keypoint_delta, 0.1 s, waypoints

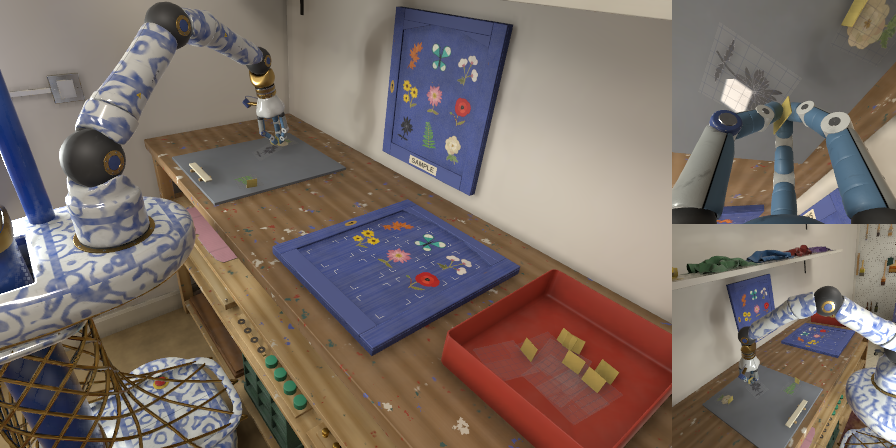R -169 518 1327, 17 98 12, 84 -21 50, 0, tips 0 -10 146, 7 4 147, -5 3 147. Base. Camera 593, 2 53 85, 100 -3 0

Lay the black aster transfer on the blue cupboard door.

R507484423501501500501501499t500505498i493496496m507496495 B500500500
